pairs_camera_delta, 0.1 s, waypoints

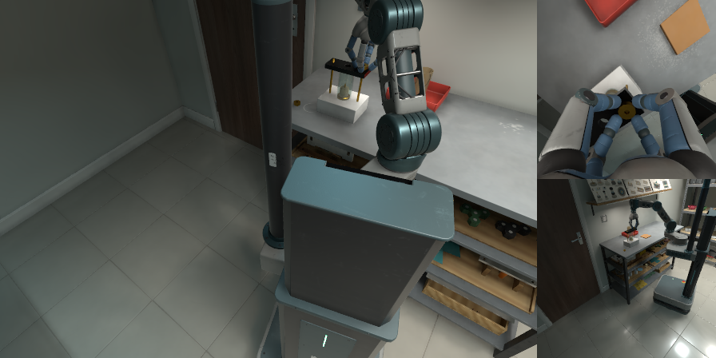R 326 -391 1035, 5 69 72, -50 64 -58, 31, tips 0 -25 156, 26 0 156, 0 25 156, -24 0 157. Base. Camera 1564, -5 -69 -73

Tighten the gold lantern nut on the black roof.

position x=+0 y=-1 z=+0 rotation rx=+0.0 ry=-0.2 rz=-0.2 grip=+3 thumb thumb_x=+0 thumb_y=-2 thumb_z=+1 index index_x=+2 index_y=+0 index_z=+1 middle middle_x=+0 middle_y=+2 middle_z=+1 ring ring_x=-3 ring_y=+0 ring_z=+1 | base forward=+0 left=+0 turn_left=+0.0
